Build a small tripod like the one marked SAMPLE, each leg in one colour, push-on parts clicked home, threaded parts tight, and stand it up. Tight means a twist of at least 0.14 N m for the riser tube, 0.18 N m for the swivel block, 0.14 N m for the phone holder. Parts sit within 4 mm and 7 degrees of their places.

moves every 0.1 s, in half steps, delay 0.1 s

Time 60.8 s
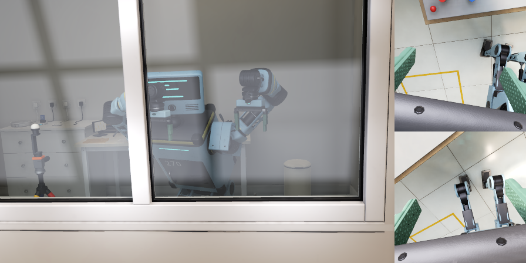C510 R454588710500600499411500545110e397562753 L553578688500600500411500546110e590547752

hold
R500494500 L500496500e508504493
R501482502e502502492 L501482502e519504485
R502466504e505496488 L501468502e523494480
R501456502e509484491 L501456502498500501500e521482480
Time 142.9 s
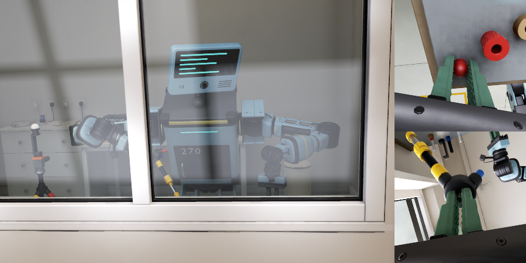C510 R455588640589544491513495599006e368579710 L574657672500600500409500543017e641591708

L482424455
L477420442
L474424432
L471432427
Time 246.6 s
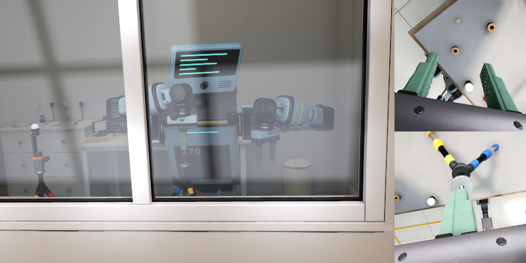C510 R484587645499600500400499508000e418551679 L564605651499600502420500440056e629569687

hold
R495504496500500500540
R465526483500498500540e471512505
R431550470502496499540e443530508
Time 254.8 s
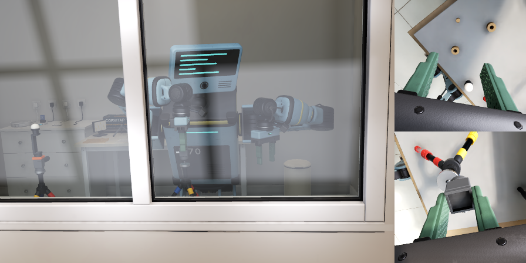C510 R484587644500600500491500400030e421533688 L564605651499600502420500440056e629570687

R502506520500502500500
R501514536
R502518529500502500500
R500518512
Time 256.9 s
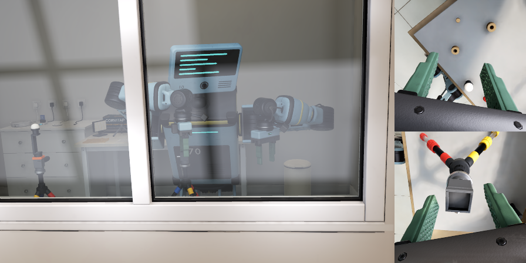C510 R484592649500600500530500405060e417538686 L564605651499600502420500440056e629570687

R500498500499396498500
R500500500502396499500
R500502500500396500500
R502500499500396500500e498518492
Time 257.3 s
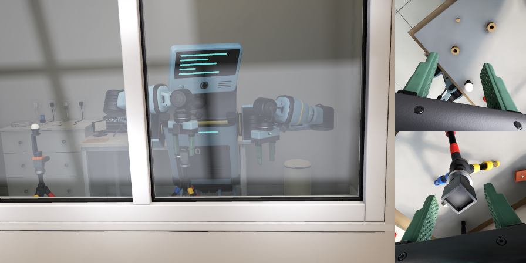C510 R484592649500600500588500453060e416544683 L564605651499600502420500440056e629570687

R500498500500394500500e498508496
R500500500500394500500
R500500500500396500500
R500502500502396499500
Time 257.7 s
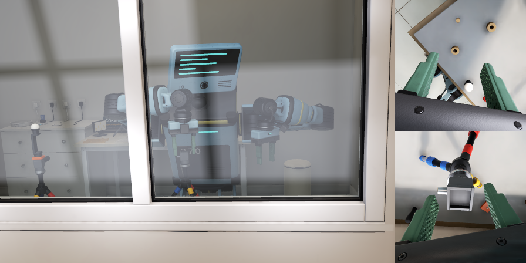C510 R484592649500600500596500528060e415548681 L564605651499600502420500440056e629569687

R500500500502394499500
R500500500499396498500e499516494
R500500500499396498500
R500500500500394500500
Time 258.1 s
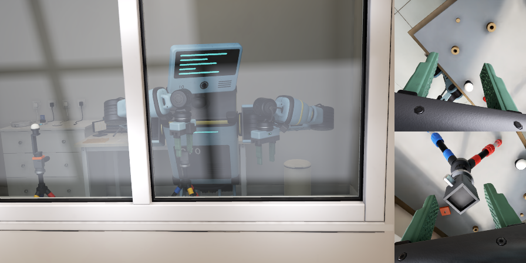C510 R484592648500600500549500587060e415552679 L564605651499600502420500440056e629569687

R500500500500396500500e502514495
R500500500500396500500e502502499
R500500500500396500500e499494503
R501500502500396500500e501494502
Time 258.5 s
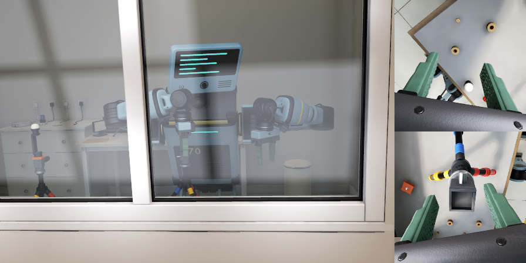C510 R484592648500600500474500596060e415555678 L564605651499600502420500440056e629569687

R500500500500394500500
R500502500500394500500e501508497
R500500500502396499500e497492504
R500498500500416500500
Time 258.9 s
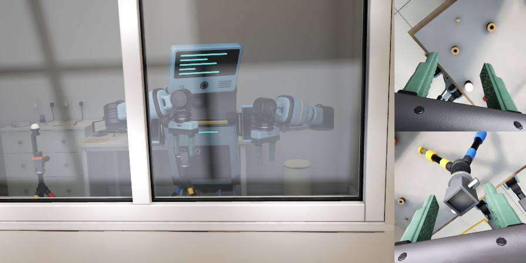C510 R484593649500600500413500550060e415555678 L564605651499600502420500440056e629570687

R500498500500450500500
R500502500500480500500
hold
R500500500500500500500
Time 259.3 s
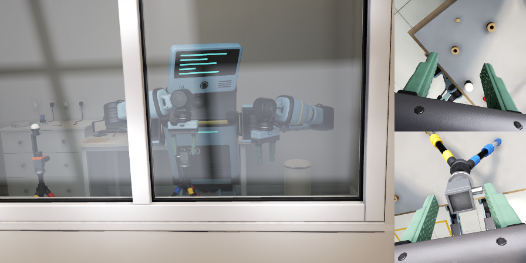C510 R484592649500600500401500510060e415555678 L564605651499600502420500440056e629569687

R500500500500500500460
R500500500500500500460
R500500500500500500460
R500500500500500500460
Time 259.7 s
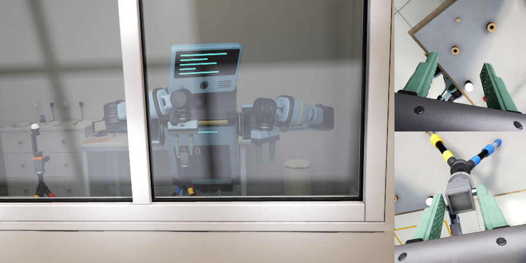C510 R484592649500600500401500510034e415555678 L564605651499600502420500440056e629569687

R500500500500500500469
hold
R500500500500504500500
R500502500500516500500
R500504500500534500500e496492505
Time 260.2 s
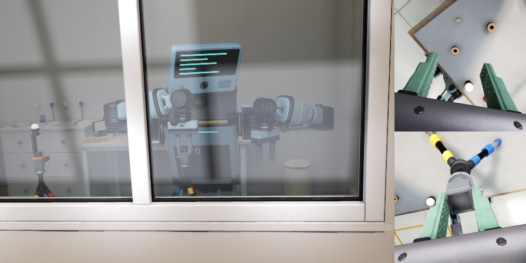C510 R484592649500600500401500513030e415555678 L564605651499600502420500440056e629569687

R500504500500566500500
R500504500500594500500
R500504500500608500500e500476509
R500504500500612500500
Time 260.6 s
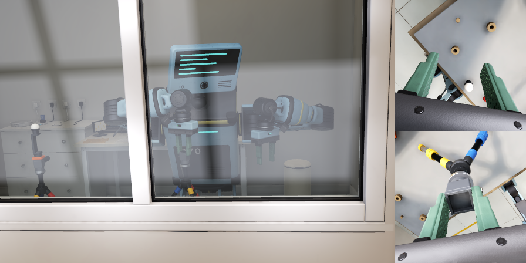C510 R484592649500600500421500561030e415553679 L564605651499600502420500440056e629569687

R502504499500612500500
R502504499500612500500
R502504499500612500500e501476511
R502506499500612500500
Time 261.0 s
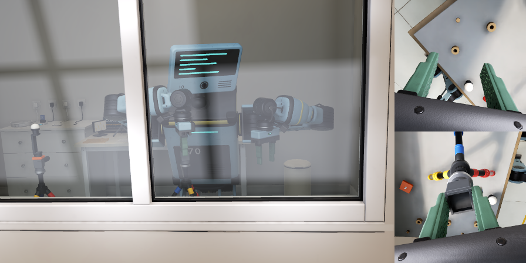C510 R484592649500600500491500600030e415548681 L564605651499600502420500440056e629569687

R502506499500612500500
R501506497500612500500e505472513
R501506497500610500500
R501506497498612501500
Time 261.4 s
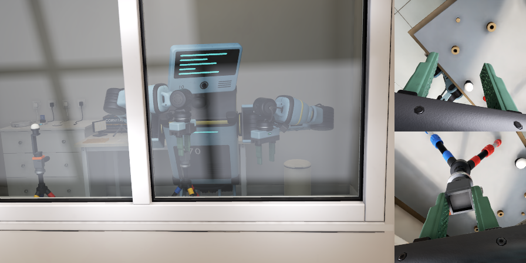C510 R484592649501600500567499575030e416542684 L564605651499600502420500440056e629569687

R501506497499612503500
R501506497501612502500
R498506496500612500500e511470517
R499506498498612501500
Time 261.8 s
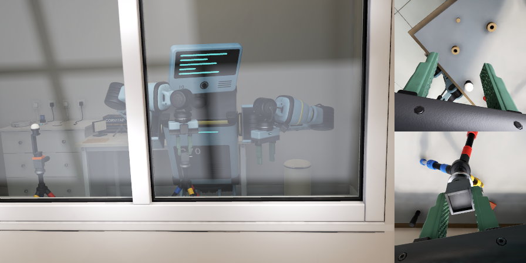C510 R484592649501600500600499502030e417537686 L564605651499600502420500440056e629569687

R499506498499612503500
R499506498501612502500
R496506497501612502500e518468520
R497506499499612503500
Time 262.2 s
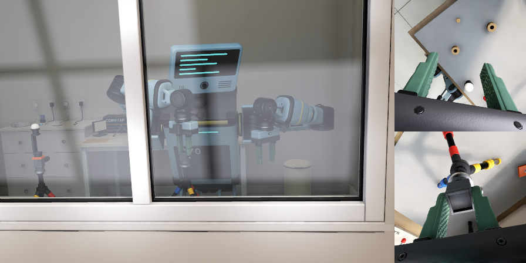C510 R484592649501600500570499428030e420530690 L564605651499600502420500440056e629570687

R497506499499612503500
R496506500501604502500
R496506500501566502500
hold
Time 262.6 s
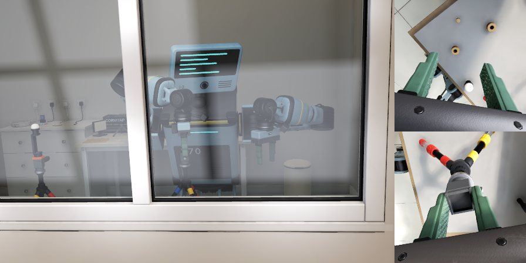C510 R484592649501600499501499400030e424524695 L564605651499600502420500440056e629569687

R497506499501504502500
hold
R496506500501500502530
hold
hold
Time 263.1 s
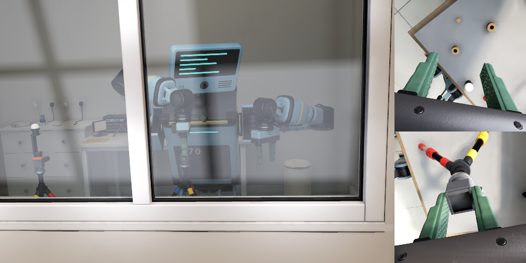C510 R484592649501600499497499400032e425523695 L564605651499600502420500440056e629569687

hold
hold
hold
R502498499500498500500
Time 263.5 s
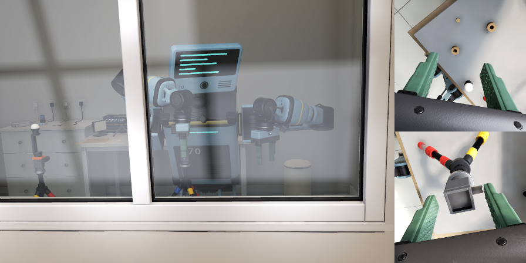C510 R484593649500600500497500400060e425523695 L564605651499600502420500440056e629569687

R504496498500488500500e495510491
R504494500500470500500e484526479
R503494501502436499500e468552463
R502496499502406499500
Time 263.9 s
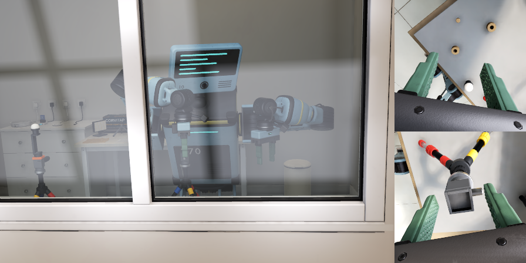C510 R485592649500600500508500400060e424525693 L564605651499600502420500440056e629569687

R499500498500392500500
R500500500500388500500
R500500500500388500500
R500500500502390499500
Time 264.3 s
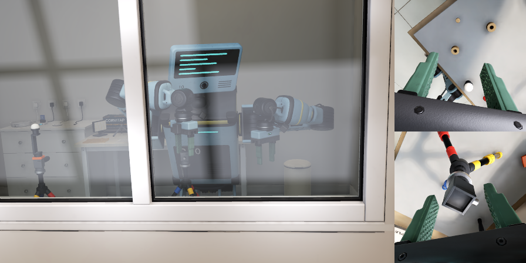C510 R485592649500600500574500433060e419535687 L564605651499600502420500440056e629569687

R500500500502390499500
R500500500500388500500
R500500500499388498500
R500500500502388499500
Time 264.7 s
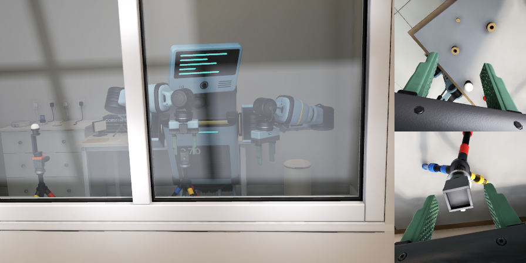C510 R485592648500600500600500508060e417542683 L564605651499600502420500440056e629569687

R500500500502390499500e497522490
R500502500500390500500
R500500500500388500500
R500500500500388500500
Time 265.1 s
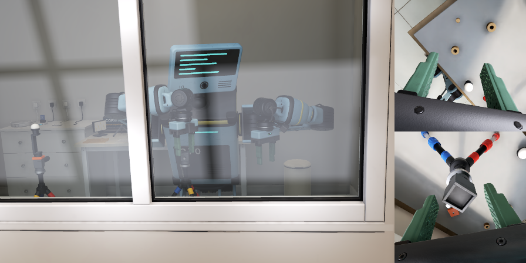C510 R485592648500600500562500579060e416547681 L564605651499600502420500440056e629569687

R500500500502388499500e501516493
R500500500502388499500
R500500500500390500500
R500502500500390500500
